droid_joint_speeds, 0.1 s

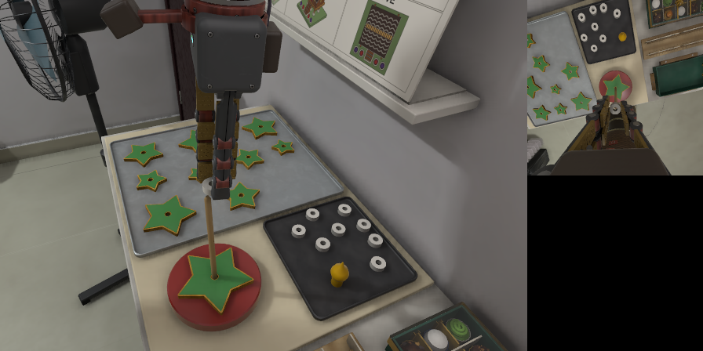R joints 11 16 18 86 0 65 0, 606 -112 237, -7 2 -100, -20 -98 0, 22. Torso joints 233. Camera 518 -402 497, 34 68 -65, 91 -41 4

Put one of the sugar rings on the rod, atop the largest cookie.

[0.00, -0.01, 0.04, 0.06, 0.00, -0.08, 0.00, 0.87, 0.000]
